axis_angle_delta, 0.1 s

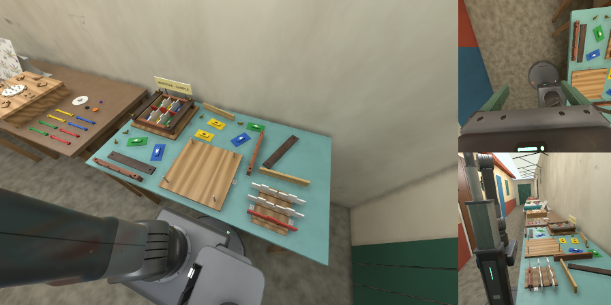R 419 129 536, 0 0 -100, 0 -100 0, 109. Base. Head -68 56. Camera -143 -65 710, 21 -52 -83, -93 -37 0

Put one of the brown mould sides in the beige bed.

position: 0.7 -2.8 -3.2; gripper: 6.9
head: 0.1 0.0
